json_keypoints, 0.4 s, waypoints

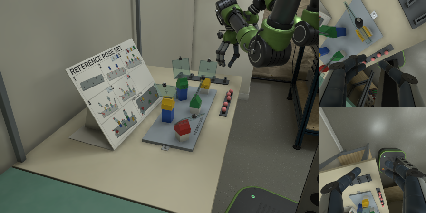R 396 -413 181, -4 10 -99, -99 -10 3, 54, tips 0 -36 145, 12 35 146, -12 35 146. L 367 -68 158, 3 28 -96, -43 -86 -26, 29, tips 0 24 145, 12 -23 146, -12 -23 147. Base. Camera -48 1041 550, 51 -72 -47, -82 -57 0
{"right": {"points": [401.4, -424.0, 300.6, 433.0, -408.7, 180.0, 359.5, -416.3, 182.5], "thumb": [0.0, -36.2, 145.0], "index": [11.5, 34.8, 146.4], "middle": [-11.5, 34.8, 146.4]}, "left": {"points": [363.6, -101.3, 273.3, 356.1, -89.5, 151.6, 377.4, -46.8, 164.5], "thumb": [0.0, 23.7, 145.3], "index": [11.5, -22.8, 146.4], "middle": [-11.5, -22.9, 146.8]}, "base": [0.0, 0.0, 0.000]}

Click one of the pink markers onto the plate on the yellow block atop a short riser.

{"right": {"points": [401.7, -424.2, 300.5, 433.5, -409.1, 179.8, 359.4, -416.7, 182.4], "thumb": [0.0, -36.5, 145.1], "index": [11.5, 35.5, 146.4], "middle": [-11.5, 35.4, 146.5]}, "left": {"points": [327.6, -47.7, 184.4, 307.6, -62.1, 64.4, 348.0, -33.4, 64.5], "thumb": [0.0, 23.8, 145.3], "index": [11.5, -22.9, 146.4], "middle": [-11.5, -23.4, 146.7]}, "base": [0.0, -0.1, 0.000]}
